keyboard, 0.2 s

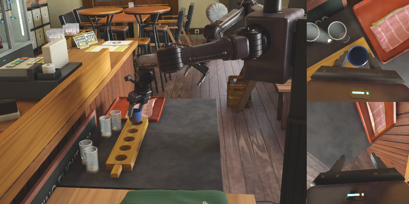R 182 589 1884, -43 87 26, -75 -50 44, 80. L -117 654 1609, -28 93 26, 67 -1 74, 60. Base. Camera 744, -2 35 94, 100 5 0

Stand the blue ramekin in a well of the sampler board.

L> d1 f1 w2 x8
